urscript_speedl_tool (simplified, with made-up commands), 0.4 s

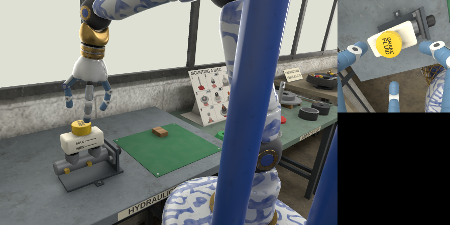R -212 264 666, -17 99 4, 96 17 -23, 87, tips 0 -52 147, 45 24 147, -44 26 147. Camera 1315, 2 37 93, 100 -5 0

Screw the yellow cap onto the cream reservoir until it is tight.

speedl(in_tool([-0.007, 0.035, -0.045, 0.32, 0.06, 0.00]), a=5)
rq_move(58)
set_thumb([0.000, -0.010, 0.000])
set_index([0.008, 0.007, -0.002])
set_middle([-0.010, 0.006, 0.000])
